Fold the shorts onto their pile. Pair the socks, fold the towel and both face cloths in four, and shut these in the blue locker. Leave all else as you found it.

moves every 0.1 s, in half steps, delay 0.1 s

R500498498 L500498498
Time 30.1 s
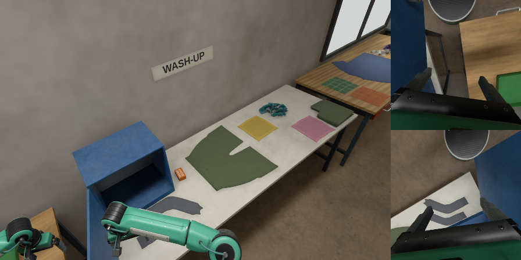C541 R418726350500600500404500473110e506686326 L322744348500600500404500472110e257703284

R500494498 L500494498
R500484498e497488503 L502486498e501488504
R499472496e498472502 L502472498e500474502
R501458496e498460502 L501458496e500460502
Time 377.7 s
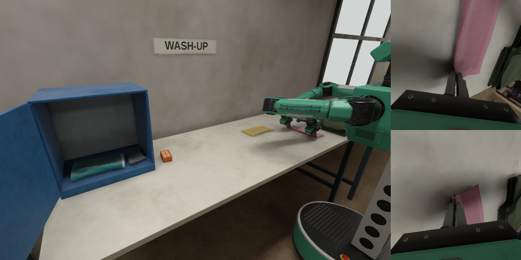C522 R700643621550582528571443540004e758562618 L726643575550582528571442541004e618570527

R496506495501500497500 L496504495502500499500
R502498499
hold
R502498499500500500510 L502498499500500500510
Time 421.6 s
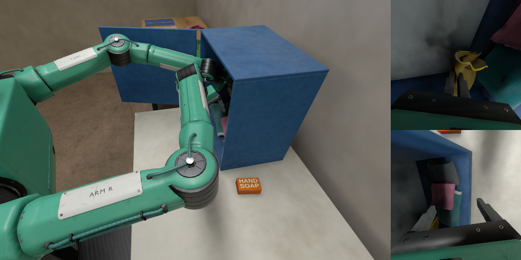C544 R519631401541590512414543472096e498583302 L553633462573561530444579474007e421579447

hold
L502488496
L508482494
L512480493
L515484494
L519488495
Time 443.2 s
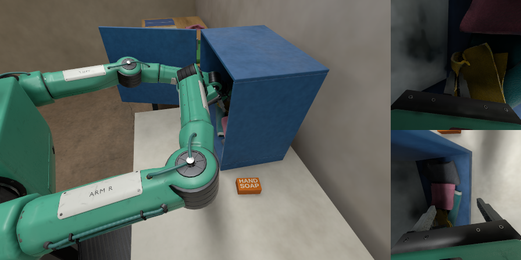C544 R519631401541590512414543472096e498583302 L557656463565572524427568494007e431597435

hold
hold
L496494498500500497510
L499492498502500496527
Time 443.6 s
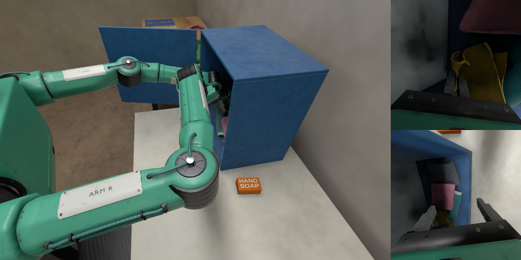C544 R519631401541590512414543472096e498583302 L557656463565572524427568494007e430597435

L500490500504500495500
L503488500502502493500
L510486503503500490500
L519486505505500486500
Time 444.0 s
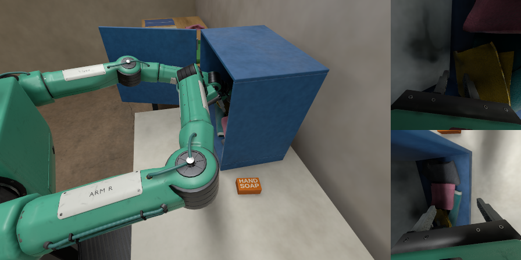C544 R519631401541590512414543472096e498583302 L558655464568569525429571496034e430596435

L527486502506500485500
L525484503506500485505
L510468500502498493500
L492452496497498502505
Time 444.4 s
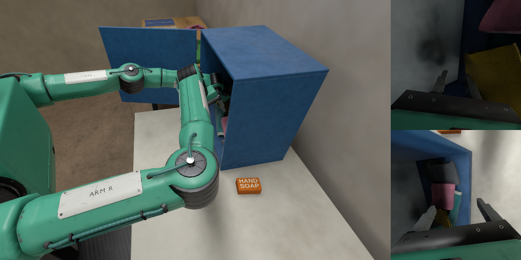C544 R519631401541590512414543472096e498583302 L564653465574562527436577498039e433601429

L480438493495498506500
L469444489493498508506
L460450487494498509500
L455456484493498510505
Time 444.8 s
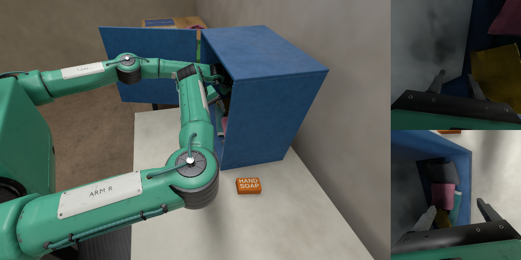C544 R519631401541590512414543472096e498583302 L561642464571566526433574494050e431592433

L449464483493498510500e471444537
L445470481494496509505
L443476481494496509500
L445482481493498508500
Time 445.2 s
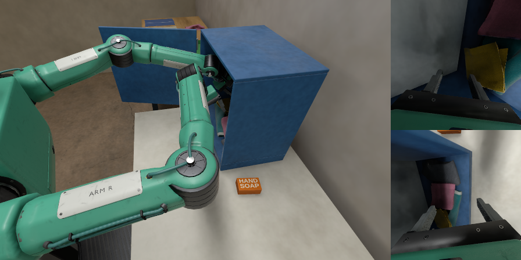C544 R519631401541590512414543472096e498583302 L551635460565571525428569490060e424579443

L463490488495500506500
hold
hold
hold
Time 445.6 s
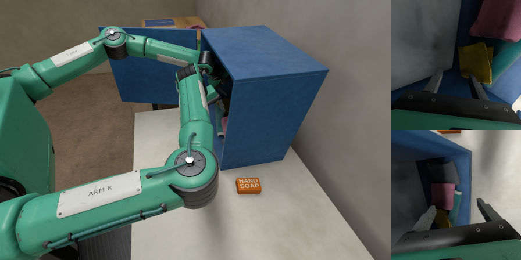C544 R519631401541590512414543472096e498583302 L545633459563574523426566487060e419573448

hold
L496496498
hold
L499496498
hold
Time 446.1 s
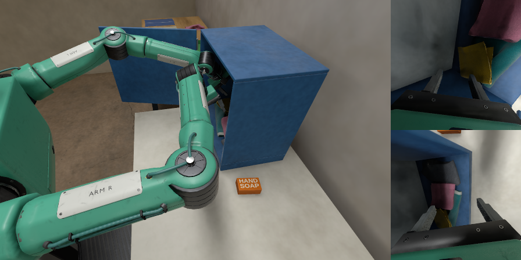C544 R519631401541590512414543472096e498583302 L545633458563574523426566487060e419573448

hold
hold
L480502493501496494500
L464506485502494489496
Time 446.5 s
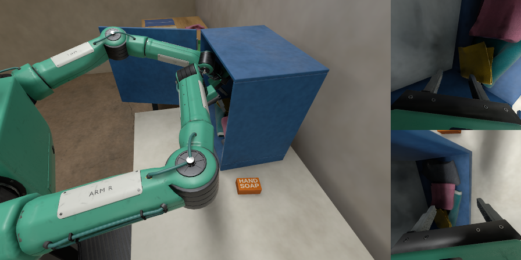C544 R519631401541590512414543472096e498583302 L546633458563574523426566487060e419573448

L453510481500494487500
L454514479500494487500e471492527
L457520480500494487500e471512532
L461524482499494486497e472530536
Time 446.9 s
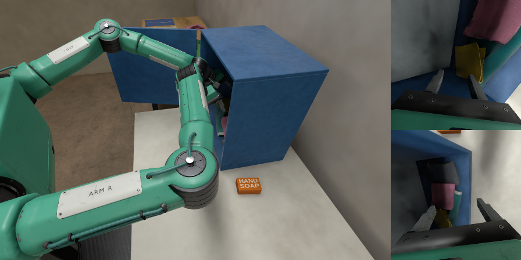C544 R519630401541590512414543472096e498583302 L538635455568569526432572485056e413567453

L462526483499494486500e477534533
L464528485500494487500e481528525
L468532484500496487500
L475536487499496486497
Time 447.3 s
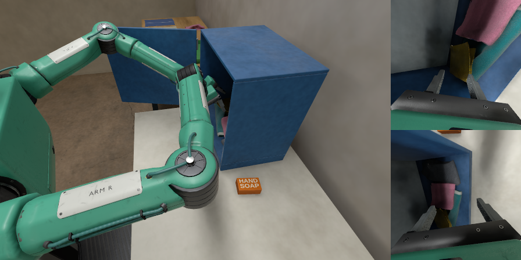C544 R519631401541590512414543472096e498583302 L530641452573562529441578482053e407572460

L479540489499494486500
L483544491499494486500
L487544492499496486500
L492544496499496488500
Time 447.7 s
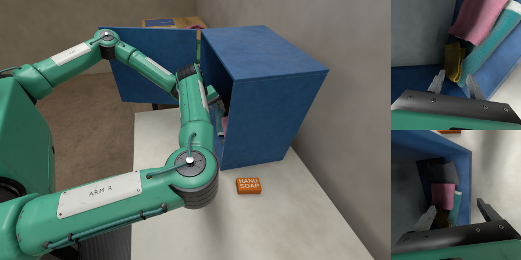C544 R519631401541590512414543472096e498583302 L526649450578554532450584479050e404581464

L502534499500498493500
L511522502500498497497
L515516504
L515514504e521510484
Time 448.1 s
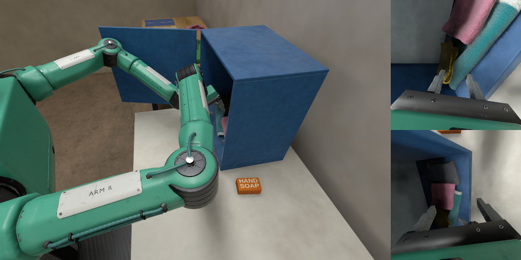C544 R519631401541590512414543472096e498583302 L526657450580550533455586478047e404590465

L515514504
L514512505
L507510502
hold
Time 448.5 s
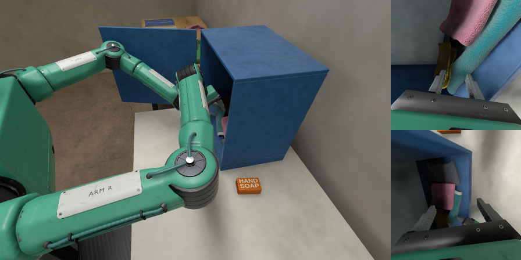C544 R519631401541590512414543472096e498583302 L529660451580550533455586478047e407592462

hold
hold
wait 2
L502498499
hold
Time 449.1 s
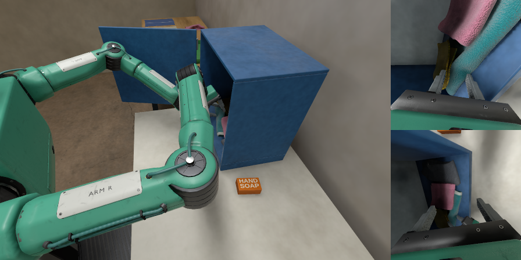C544 R519631401541590512414543472096e498583302 L530661451580550533455586478047e407592462

hold
hold
L503500500500500500487
L507502502500500500476
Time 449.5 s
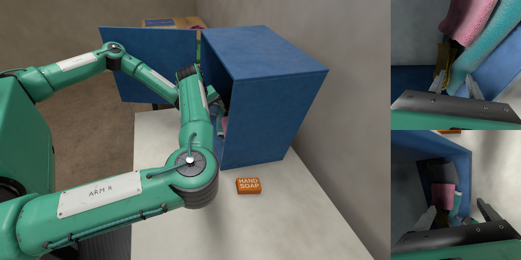C544 R519631401541590512414543472096e498583302 L530661451580550533455586478047e408592462

L507502502
L503500500502500499488
L499500498
L499500498500500500495
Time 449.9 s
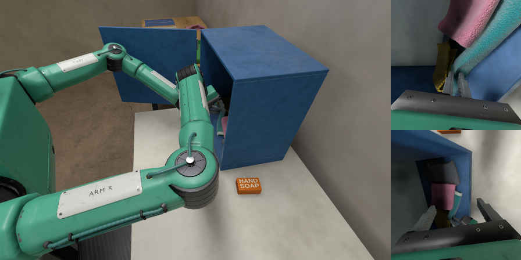C544 R519631401541590512414543472096e498583302 L531662452580550533455587478011e409593461

L499500498500500500495
L499500498
L499500498
hold
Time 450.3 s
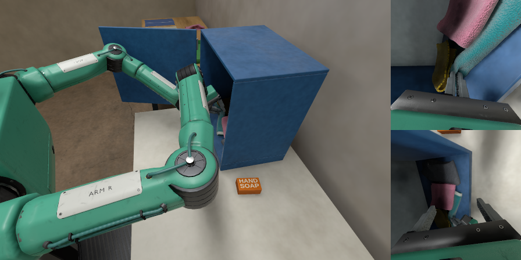C544 R519631401541590512414543472096e498583302 L532662452580550533455587478004e409594461

hold
L490500497
L482502496
L479502496
L479502496
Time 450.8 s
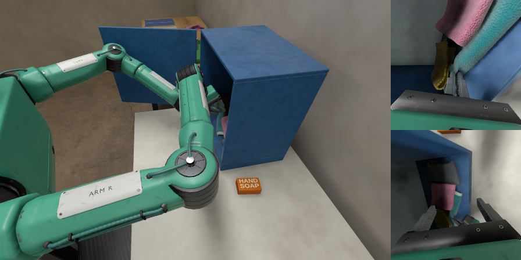C544 R519631401541590512414543472096e498583302 L529663451580550533455587478004e408594462

L479502496
L479502496
L479502496
L481502495
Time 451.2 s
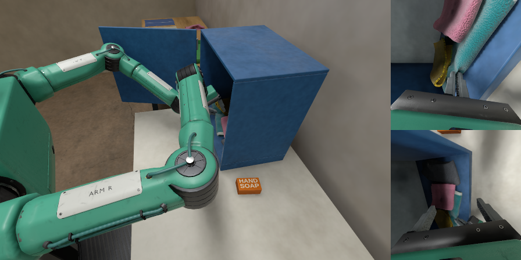C544 R519631401541590512414543472096e498583302 L526664451580550533455587478004e405594464

L488500497
hold
hold
hold
L497494500500500500510
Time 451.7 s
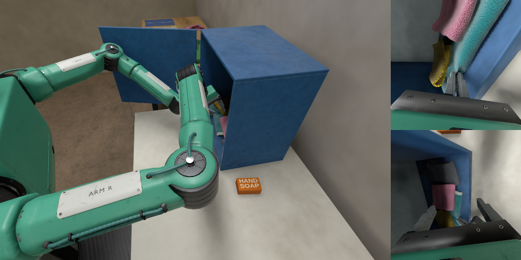C544 R519631401541590512414543472096e498583302 L524664450580550533455587478004e403595465

L496490498500500500524
L496486498
L495486496500500500513e503486500
L487484492
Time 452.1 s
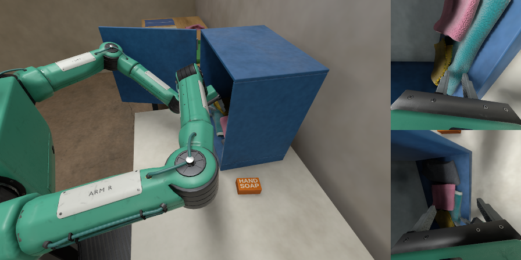C544 R519631401541590512414543472096e498583302 L523662451580550533455587478038e403594466

L479480489500500500515
L486474491
L498472494500500500515
L506470495
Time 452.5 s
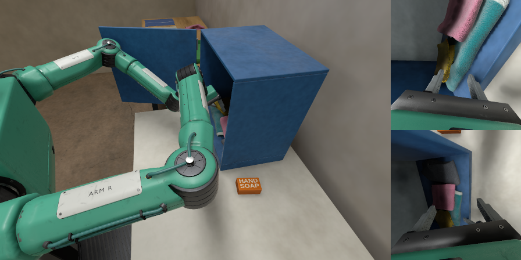C544 R519631401541590512414543472096e498583302 L521658449580550533455587478065e401591467

L506472495
L503480498
hold
L499498498
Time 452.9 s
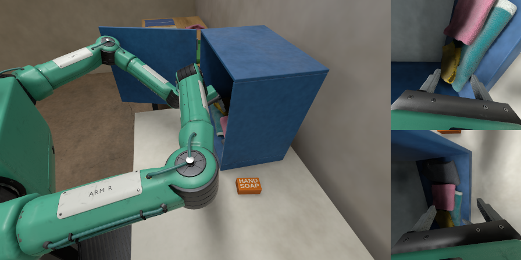C544 R519631401541590512414543472096e498583302 L522654449580550533455587478070e401588467

hold
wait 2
L502492506503496498492
L508488514505494494485
L511490517507492492500
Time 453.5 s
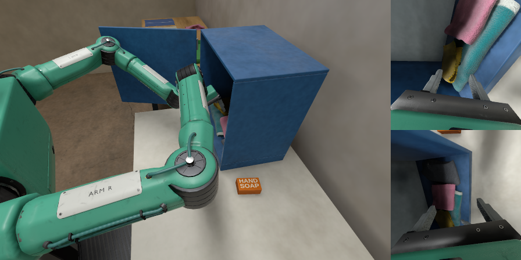C544 R519631401541590512414543472096e498583302 L522653450580549535456587478055e402588466

L513496518506490491492e514510489
L512502516506490491500e521506484
L511508512506492491493e530498477
L510518500505492494500e551458454
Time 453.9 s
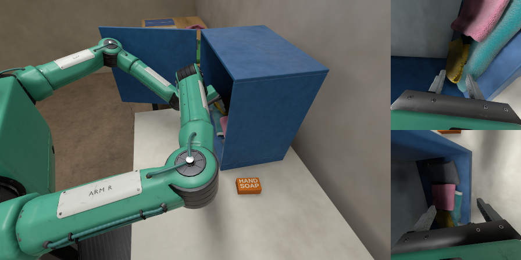C544 R519631401541590512414543472096e498583302 L525654454580542542463591479040e404589465

L508512507507492492500e568416428
L504498512505494494500e551430441
Le522472473
L495498504
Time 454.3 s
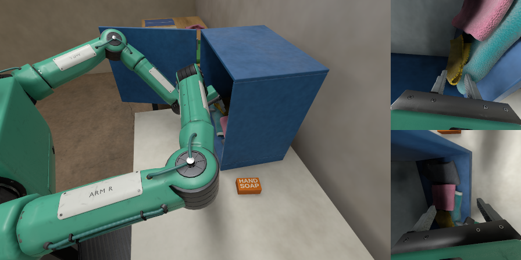C544 R520631401541590512414543472096e498583302 L527656455580537547468593481040e414577455

hold
hold
hold
L499498496
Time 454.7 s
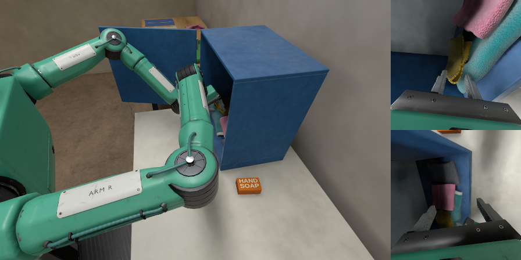C544 R519631401541590512414543472096e498583302 L527656456580537547468593481040e414576454

hold
hold
hold
L507500502
L516502508500500500497e508524497
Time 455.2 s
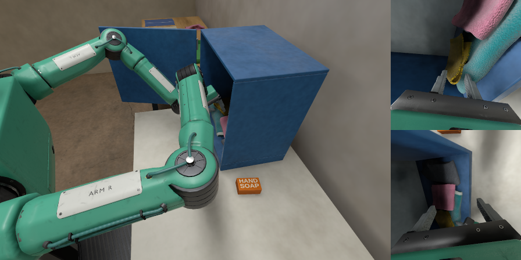C544 R519631401541590512414543472096e498583302 L527656455580538547468593481040e414576454

L520506510e507534500
L518506511500500500488e506534501
L512502506e504524499
L504502502500500500487e503514498
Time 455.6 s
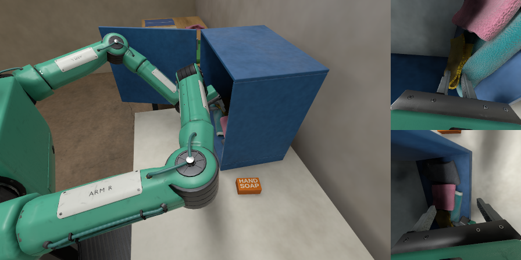C544 R519631401541590512414543472096e498583302 L531657458580538547468593481025e415581454

L500502500
L499500498502500499494
L499502498502500499494
L499502498500500500500
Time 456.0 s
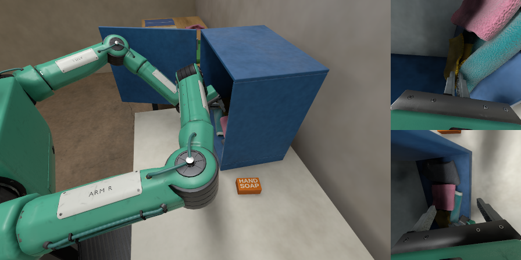C544 R519631401541590512414543472096e498583302 L531658458580537547468593481005e415582454

hold
L499498498
L499498498500500500490
hold
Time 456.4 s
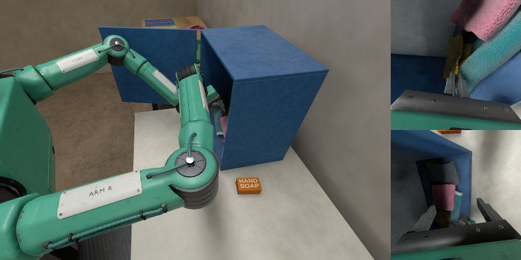C544 R519631401541590512414543472096e498583302 L532659458580538547468593481004e415583454

hold
hold
L497496500
hold
L498498501
L498498501
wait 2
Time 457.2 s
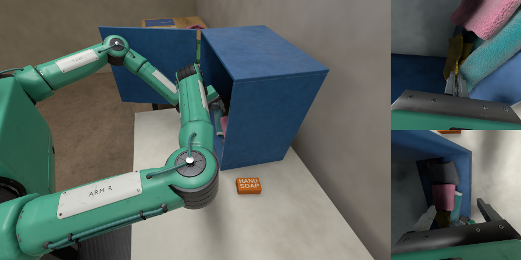C544 R519631401541590512414543472096e498583302 L532659458580538547468593481004e415583454

L494496495e505496494
L487494492e505490494
L486494491e502490496
L486492491e504488495
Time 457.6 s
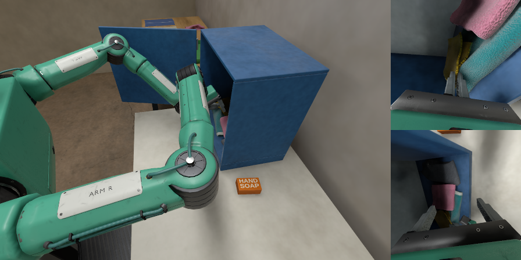C544 R519631401541590512414543472096e498583302 L530658458580538547468593481004e415581454

L491482494502500499500e504488495
L496470498502500496500e501480494
L500462500504500495500
L503460500504500495500
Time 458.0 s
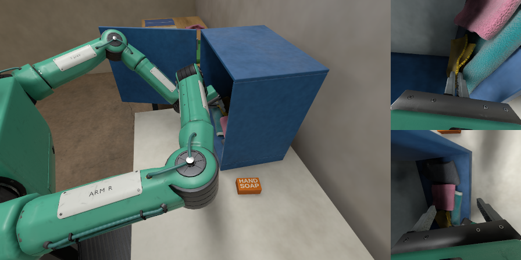C544 R519631401541590512414543472096e498583302 L529654457581536547469593481004e415577454

L505462504504500495500
L509464506
L512466506502500496500
L514468505504500495500
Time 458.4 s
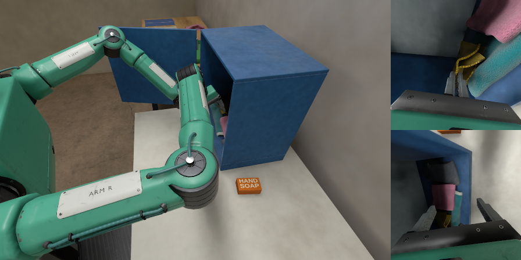C544 R519631401541590512414543472096e498583302 L531647458582533547472594483004e414574454

L510480503
hold
hold
hold
L506498491500500503500
